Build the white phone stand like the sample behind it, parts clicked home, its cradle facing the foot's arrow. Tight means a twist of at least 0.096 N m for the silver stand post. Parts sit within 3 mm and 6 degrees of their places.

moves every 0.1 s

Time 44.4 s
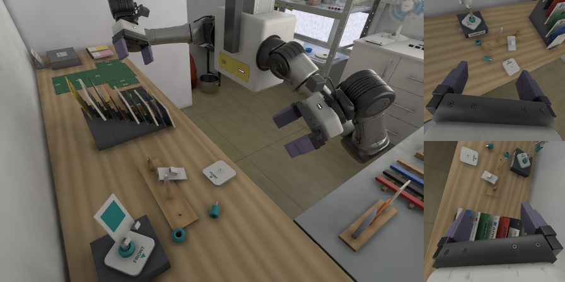C540 R439570435528573438450456426094e407581529 L540583353419558497496499600094e620617387

hold
R500498500 L500498500
R500494500e500494500 L500494500e500494500
R500488500e500487500 L500488500e500487501
R500482500e500481500 L500482500e500481501
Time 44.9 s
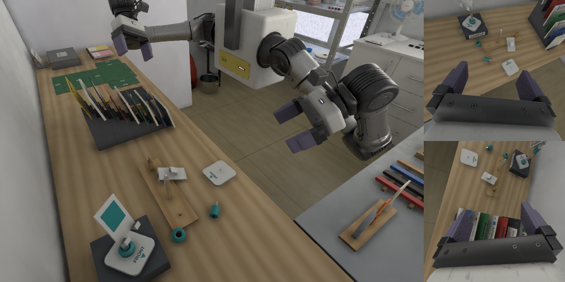C540 R439566435528573438450456426094e407578529 L540579353419558497496499600094e620614387

R500477500e500478500 L500477500e500478499
R500474500e500476499 L500474500e500476497
R500477500e500478499 L500477500e500478498
R500479500e500480499 L500479500e500480499
R500482500e500482500 L500482500e500482500
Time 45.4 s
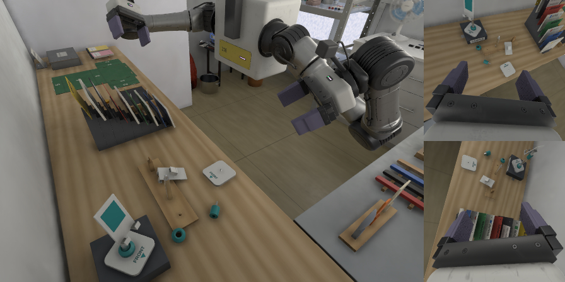C540 R439553435528573438450456426094e408567529 L540566353419558497496499600094e620602386

R500483500e500482500 L500483500e500482501
R500482500e500481500 L500482500e500481501
R500479500e500480500 L500479500e500480500
R500479500e500480500 L500479500e499480500
R500479500e500479500 L500479500e500479500
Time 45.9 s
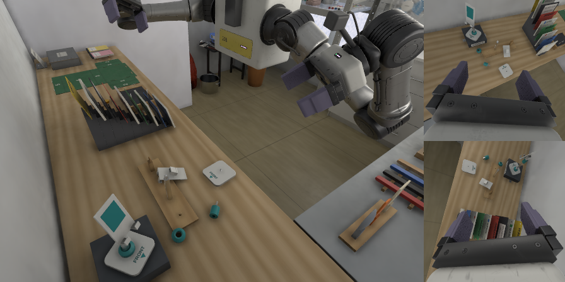C540 R439543435528573438450456426094e408556529 L540555353419558497496499600094e620591386

R500480500e500479500 L500480500e500479500
R500480500e500480500 L500480500e500480500
R500480500e500480500 L500480500e500480500
R500480500e500480500 L500480500e500480500
R500482500e500481501 L500482500e500481501
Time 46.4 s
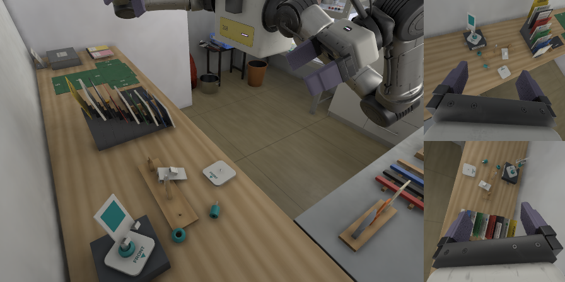C540 R439532435528573438450456426094e408545529 L540544353419558497496499600094e620580386

R500486500e500484502 L500486500e500484503
R500492500e500490501 L500493500e500490503
L500498500
hold
R500500500
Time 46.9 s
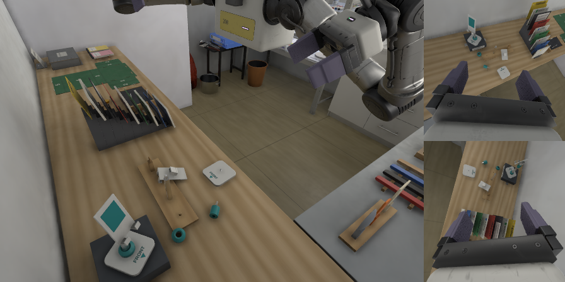C540 R439529435528573438450456426094e408540529 L540542353419558497496499600094e620576387

hold
hold
B500500503
B500500515
B500500532
B500500548
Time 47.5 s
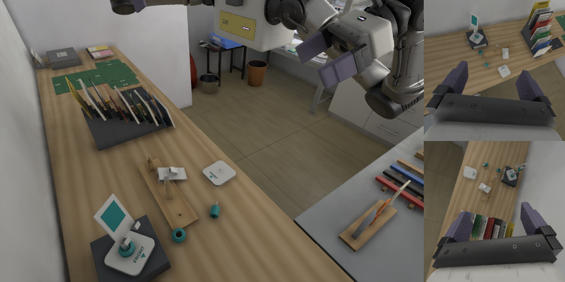C540 R442529430531573439453456423094e407540523 L547541353419558494491499600094e626576391

B500500559
B500500564
B500500563
B500500556
B500500545
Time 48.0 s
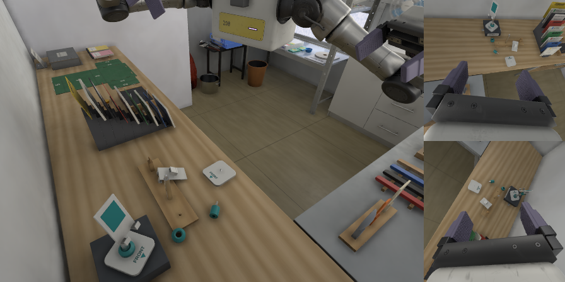C540 R462529410544573448472456415094e406540492 L581541358423558475469499595094e649576413

B500500529
hold
hold
hold
hold
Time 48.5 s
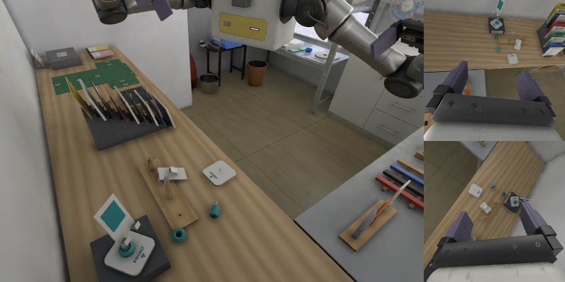C540 R467529406547573450476456413094e407540486 L588541360424558472464499593094e654576419

hold
L498508494507497503500
L494518486514493505500
L489527480521491507500
L483533477525489508460
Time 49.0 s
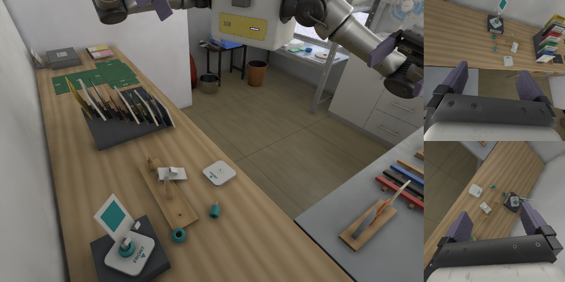C540 R467529406547573450476456413094e407540486 L586548355422558476457478588094e654576418

L477538478527489508460
L472539480528489507460
L468537483528491505500
L464536486526492503460
L461534490525493501460
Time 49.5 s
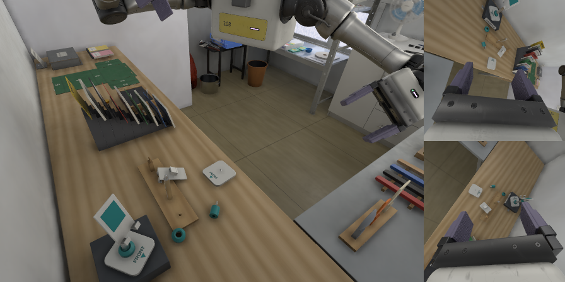C540 R467529406547573450476456413094e407540486 L570569345419558492448435556072e651571412

L459533493524494500466
L457531495522494499500e479495473
L456529497521494498500e470510475
L454527501520496497500e463519476
L452525504519497495500e459522478
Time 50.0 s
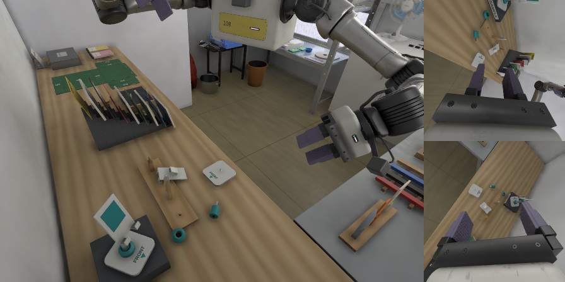C540 R467529406547573450476456413094e407540486 L547586343421561508442421519038e639572398

L451523506518497493500
L451521508517497492500
L452520510515497491500
L452519511514497490500
L453518513513497489500
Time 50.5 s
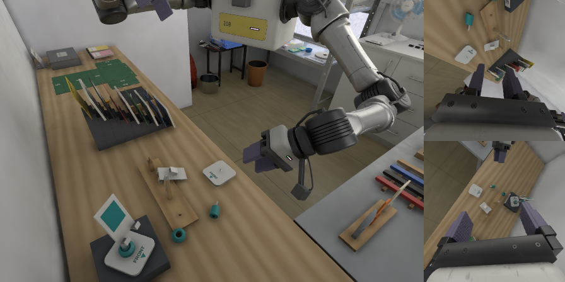C540 R467529406547573450476456413094e407540486 L521598347430567524429430491038e614581388

L453518514512497488500
L453517516511496487500
L453516517509496485500
L454515518507495483500
L455515518505494481500
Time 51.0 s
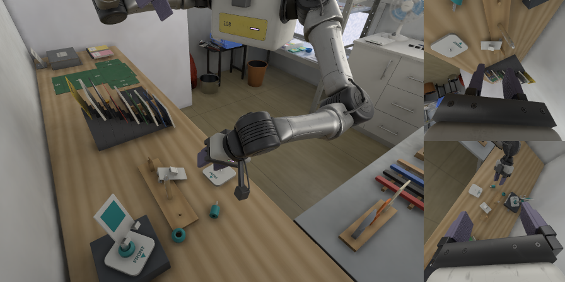C540 R467529406547573450476456413094e407540486 L495607356448578534415454474038e588583383

L457515517502493479500e445496498
L459514516499492478500
L464513512496491479500
L471511506492490480500
L477510501489490481500
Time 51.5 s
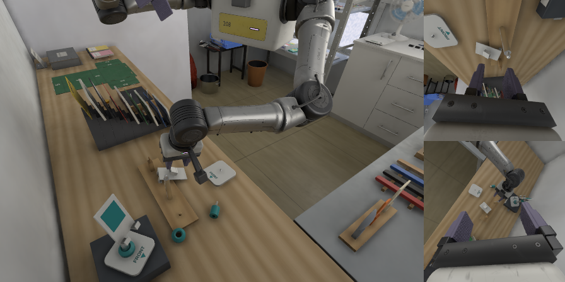C540 R467529406547573450476456413094e407540486 L474615362477594524409489460038e560578383

L480510497488489483500
L484512493487489486500
L489515491487490488500
L494518493491494493500
L497517497496498497500
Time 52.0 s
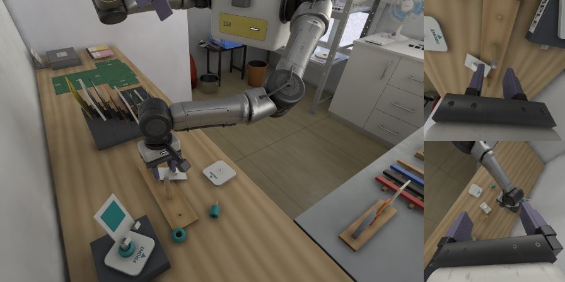C540 R467529406547573450476456413094e407540485 L467622359499600501416500445038e544574387

L500511499
hold
L500500500
hold
hold
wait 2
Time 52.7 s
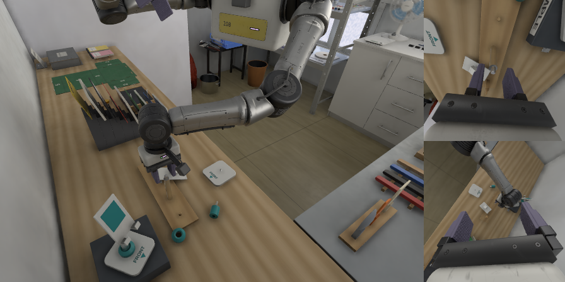C540 R467529406547573450476456413094e407540486 L467625359500600500416500445038e543575387

L501509500
L502517501500499500500
L502520501
L501518501
L500516500
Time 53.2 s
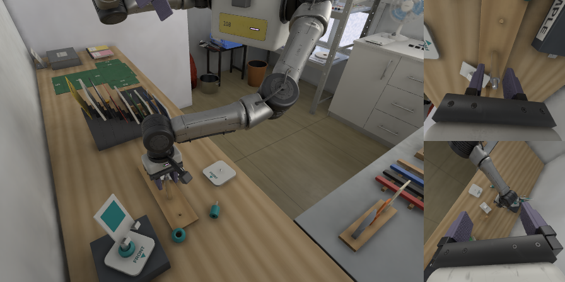C540 R467529406547573450476456413094e407540486 L467634359500600500417500444038e543577389

L500513500
L500508500
L500503500
hold
L500500500500500500468
L500500500
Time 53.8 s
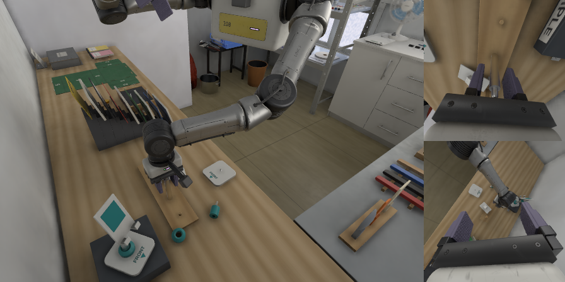C540 R467529406547573450476456413094e407540486 L467636359500600500417500444038e542579390

hold
hold
hold
hold
hold
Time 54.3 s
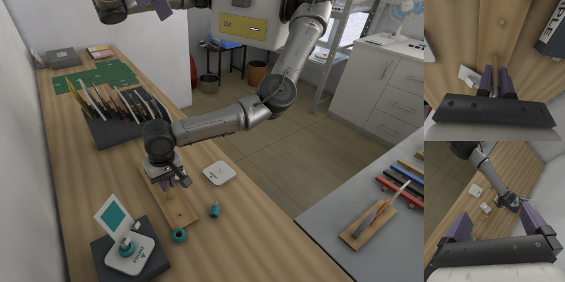C540 R467529406547573450476456413094e407540486 L467636359500600500417500444015e542579390

hold
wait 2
L500489500
L501478500
L505469503500503500500
L512465508500505500500
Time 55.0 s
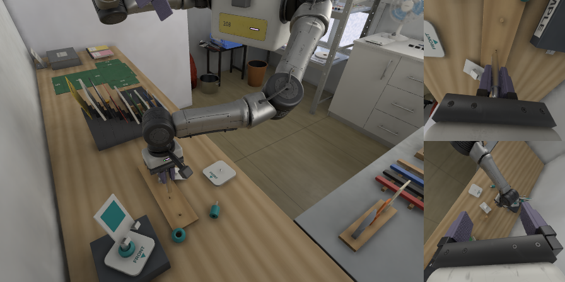C540 R467529406547573450476456413094e407540486 L469626360500600500415500447015e545576387

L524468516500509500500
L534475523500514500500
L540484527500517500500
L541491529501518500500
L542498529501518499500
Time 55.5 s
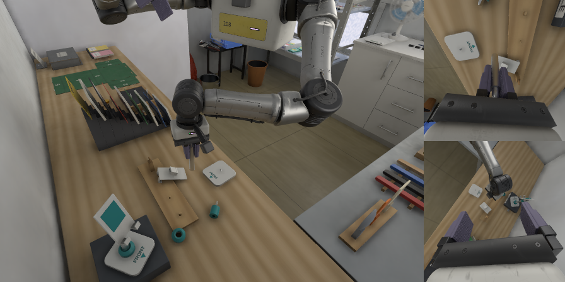C540 R467529406547573450476456413094e407540486 L488616374499600499404499472015e567577381

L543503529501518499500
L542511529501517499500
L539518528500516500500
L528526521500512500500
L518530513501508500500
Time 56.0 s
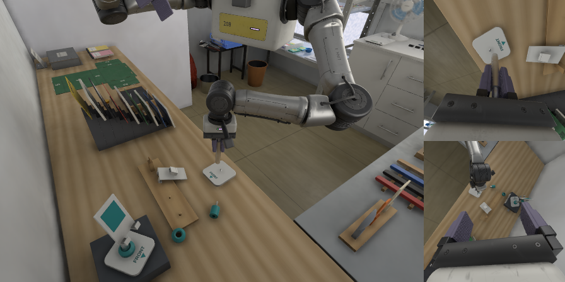C540 R467529406547573450476456413094e407540486 L507625387500600500400500499015e587581381

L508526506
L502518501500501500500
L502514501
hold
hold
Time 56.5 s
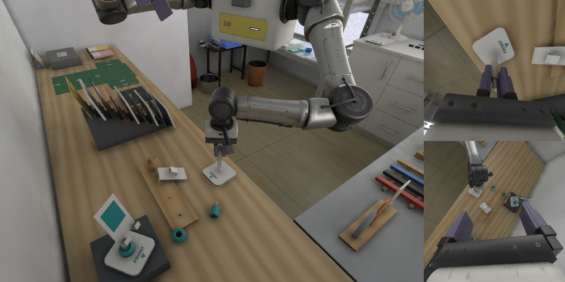C540 R467529406547573450476456413094e407540486 L508629387500600500400500501014e589583383

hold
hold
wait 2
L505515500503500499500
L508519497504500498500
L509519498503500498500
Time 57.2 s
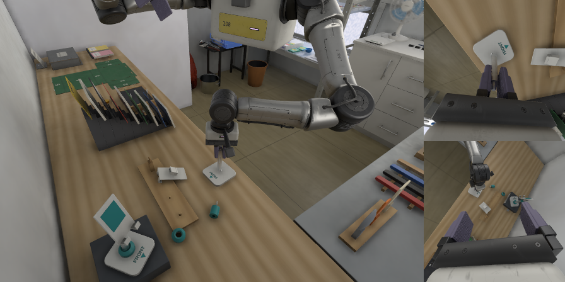C540 R467529405547573450476456414094e407540486 L508629385499600503400499501014e590582382

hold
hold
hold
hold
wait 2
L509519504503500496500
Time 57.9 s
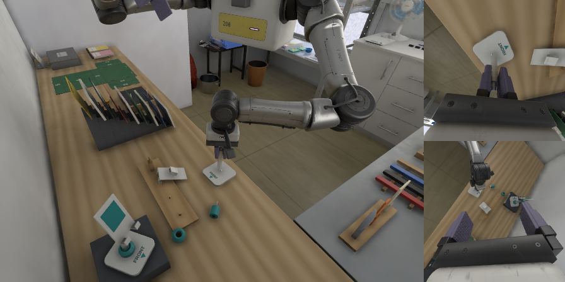C540 R467529406547573450476456413094e407540486 L508629385498600504400498502014e591582382

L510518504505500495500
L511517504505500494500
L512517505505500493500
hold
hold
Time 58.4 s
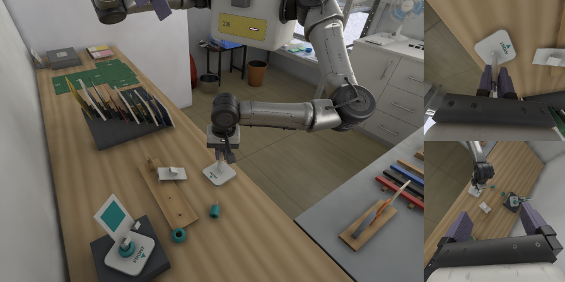C540 R466529406547573450476456413094e407540486 L509629384500599511400500501015e591582382

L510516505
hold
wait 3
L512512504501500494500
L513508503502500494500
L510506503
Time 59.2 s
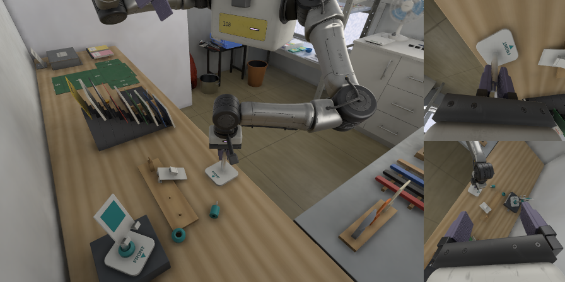C540 R467529406547573450476456413094e407540485 L512630385504599512400504502015e591582382

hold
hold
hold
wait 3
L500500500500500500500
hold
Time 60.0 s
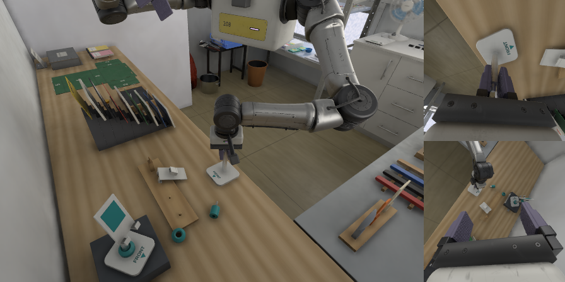C540 R467529406547573450476456413094e407540485 L512630385503599512400503502015e592582382

hold
hold
L500500500500500499515
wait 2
L501500500500500500500
hold
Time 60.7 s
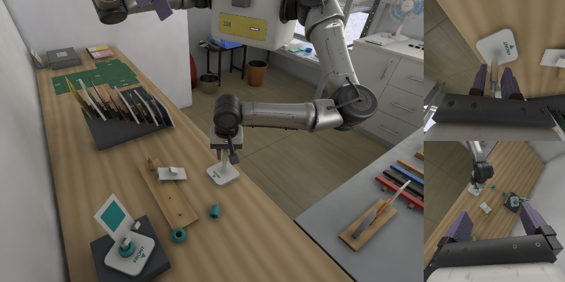C540 R467529406547573450476456413094e407540485 L512630385504599512400504502030e592582382

hold
L500502500499500500500
L500506501497500500500
L500509502496499501500
L500509502495499501500
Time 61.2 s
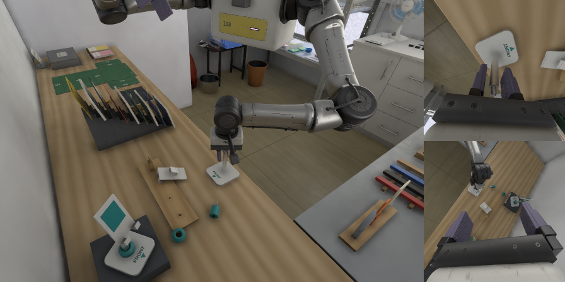C540 R467529406547573450476456413094e407540486 L512633386503600508400503501030e592583383

L500508502494500501500
L499507502494500502500
L500506502496500502500
hold
hold
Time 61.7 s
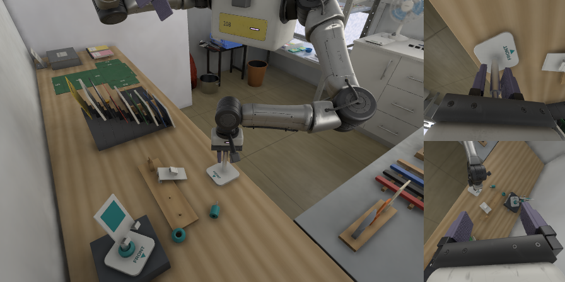C540 R467529406547573450476456413094e407540486 L512635387501600501400501501030e593584384

hold
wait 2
L499499500499500500476
L498499501499504500500
L499499501499521500500
L500500500499540500500
